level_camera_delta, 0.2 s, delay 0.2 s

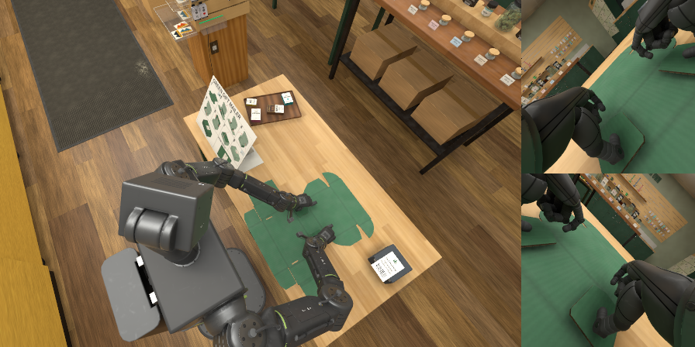R 305 1208 290, 15 98 14, 74 -20 64, 28, tips 13 12 90, 13 68 92, 5 37 62, -8 34 56, -18 33 50. L 233 1208 417, 19 98 6, -94 20 -29, 28, tips 14 -11 90, 13 -68 91, 5 -37 62, -8 -34 56, -18 -33 50. Base. Camera 1219, 1 90 44, 100 -1 0

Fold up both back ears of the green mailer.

R502463498500500499501t497500499i500500500m500499500r500500499l500500500 L500463505501500499501t497500500i500501500m500500501r500500500l500501500 B500500500
